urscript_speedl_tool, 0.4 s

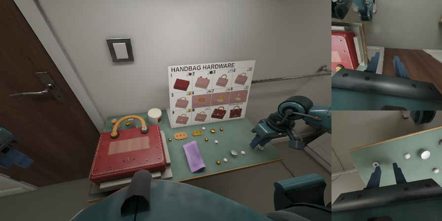R 393 442 264, 0 100 0, -98 0 -18, 34. L -393 308 129, -1 100 1, -100 -1 -2, 39. Base. Head -10 43. Camera 481, 0 68 73, 100 0 0

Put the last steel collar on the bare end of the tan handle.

speedl(in_tool([0.017, -0.063, 0.013, 0.01, 0.01, 0.00]), a=5) # right
rq_move(177) # right
speedl(in_tool([0.000, 0.000, 0.000, 0.00, 0.00, 0.00]), a=5) # left
rq_move(165) # left
set_base([0.000, 0.000, 0.000])
set_head([0.00, 0.00])
